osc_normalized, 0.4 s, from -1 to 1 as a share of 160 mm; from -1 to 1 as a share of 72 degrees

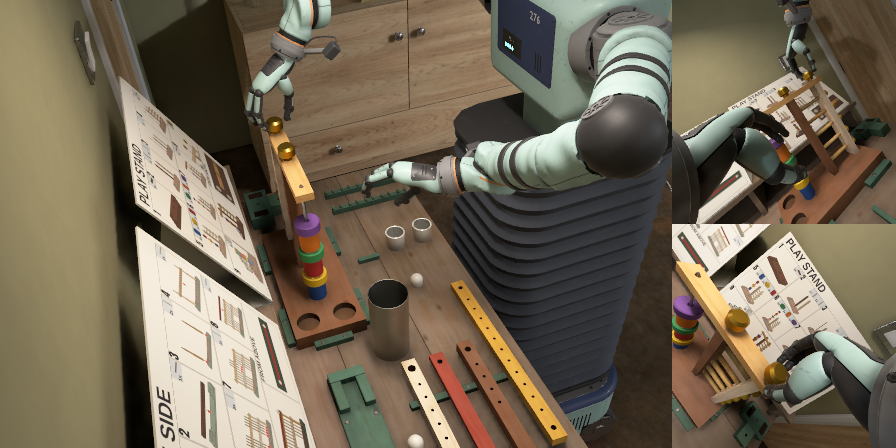R 547 -51 307, -1 -1 -100, 98 22 -1, 33, tips 13 17 105, 18 62 106, 3 62 106. L 410 130 220, 43 -44 -79, -81 22 -55, 46, tips 13 -10 104, 18 -69 105, 3 -69 105. Base. Camera 691 941 882, -18 -75 -64, -95 30 -9

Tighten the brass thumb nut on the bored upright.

[0.005, -0.010, 0.002, -0.002, 0.000, 0.659, 0.18, 0.000, 0.000, 0.000, 0.000, -0.008, 0.000, 0.000, 0.000, 0.000, 0.000, 0.000, 0.000, 0.000, 0.000, 0.000, -0.15, 0.000, 0.000, 0.000, 0.000, 0.000, 0.000, 0.000, 0.000, 0.000, 0.000, 0.000, 0.000]
